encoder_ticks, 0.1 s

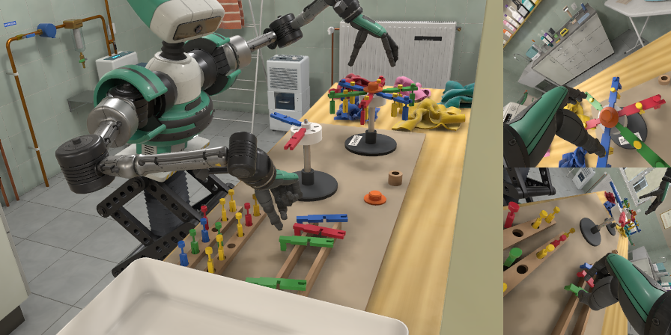R joints 89 74 -71 88 122 -81 -89, 516 -343 94, 24 3 -97, -11 99 0, 11, tips 15 29 124, 15 66 125, 7 44 74, -10 40 66, -22 39 60. L joints 117 59 -76 100 75 -92 48, 562 274 266, 0 -1 -100, -98 -18 0, 96, tips 15 12 123, 21 -106 124, 4 -106 125, -13 -107 122, -28 -104 102. Torso joints 193. Base. Camera 851 -1135 640, -40 80 -44, 91 42 -7
3060,2889,1246,3044,3438,1125,1038,11,15,29,124,15,66,125,7,44,74,-10,40,66,-22,39,60,3383,2723,1179,3184,2900,1005,2594,96,15,12,123,21,-106,124,4,-106,125,-13,-107,122,-28,-104,102,193,0,0,2048

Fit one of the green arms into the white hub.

3049,2880,1228,3023,3449,1118,971,11,15,29,124,15,66,125,6,44,74,-10,40,66,-21,39,60,3385,2724,1180,3185,2901,1003,2593,96,15,12,123,21,-106,124,4,-106,125,-13,-107,122,-28,-104,102,193,0,0,2048
